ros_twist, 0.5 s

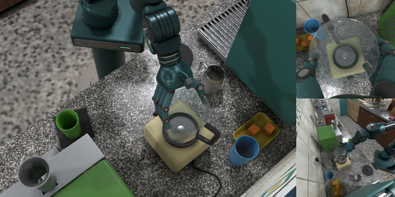R 577 367 259, 54 34 -77, 54 -84 0, 113, tips 0 -70 145, 35 65 147, 12 63 148, -12 59 147, -35 51 148. Camera 965 300 1134, -42 -4 -91, -12 99 2

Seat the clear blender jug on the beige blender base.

twist: {linear: {x: 0.000, y: 0.000, z: -0.001}, angular: {x: 0.00, y: 0.00, z: 0.00}}
gripper: {position: 0.126}
thumb: {thumb_x: 0.000, thumb_y: -0.069, thumb_z: -0.011}
index: {index_x: 0.000, index_y: 0.050, index_z: -0.006}
middle: {middle_x: 0.000, middle_y: 0.039, middle_z: -0.006}
ring: {ring_x: 0.000, ring_y: 0.053, ring_z: -0.004}
little: {little_x: 0.000, little_y: 0.037, little_z: -0.001}
